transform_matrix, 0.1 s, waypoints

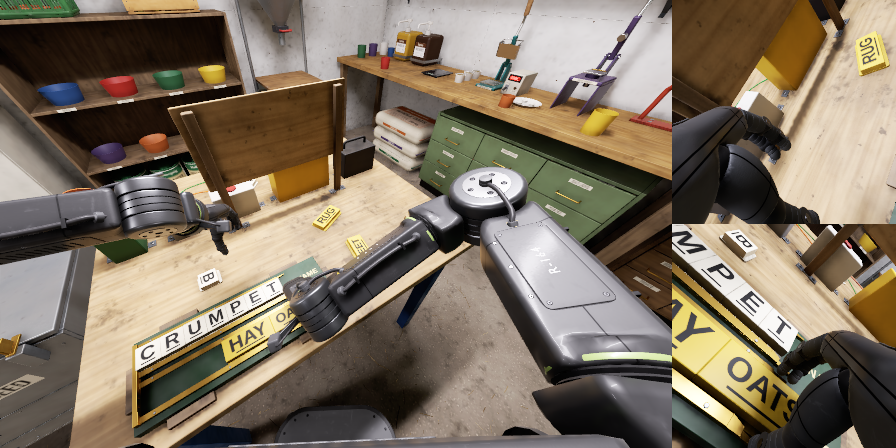R 351 78 37, 0 0 -100, 87 50 0, 57, tips 13 4 104, 20 73 105, 5 74 105, -9 34 53, -18 33 48. L 461 224 161, 0 0 -100, -100 0 0, 57, tips 13 -5 105, 20 -74 105, 5 -74 105, -9 -34 55, -18 -33 50. Base. Camera 134 -1 541, 69 -2 -72, -3 -100 0
right matrix: -0.500 0.866 -0.001 0.351 0.866 0.500 -0.001 0.078 -0.001 -0.002 -1.000 0.037; gripper: 0.057; thumb: 0.013 0.004 0.104; index: 0.020 0.073 0.105; middle: 0.005 0.074 0.105; ring: -0.009 0.034 0.053; little: -0.018 0.033 0.048
left matrix: -0.003 -1.000 0.000 0.461 -1.000 0.003 -0.003 0.224 0.003 0.000 -1.000 0.161; gripper: 0.057; thumb: 0.013 -0.005 0.105; index: 0.020 -0.074 0.105; middle: 0.005 -0.074 0.105; ring: -0.009 -0.034 0.055; little: -0.018 -0.033 0.050
base: 0.000 0.000 0.000

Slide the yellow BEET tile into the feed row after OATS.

right matrix: -0.500 0.866 -0.001 0.353 0.866 0.500 -0.001 0.075 0.000 -0.001 -1.000 0.056; gripper: 0.055; thumb: 0.013 0.006 0.105; index: 0.020 0.072 0.105; middle: 0.005 0.072 0.105; ring: -0.009 0.034 0.055; little: -0.017 0.033 0.049
left matrix: 0.006 -1.000 0.000 0.461 -1.000 -0.006 0.004 0.224 -0.004 0.000 -1.000 0.161; ring: -0.009 -0.033 0.056
base: 0.000 0.000 -0.001
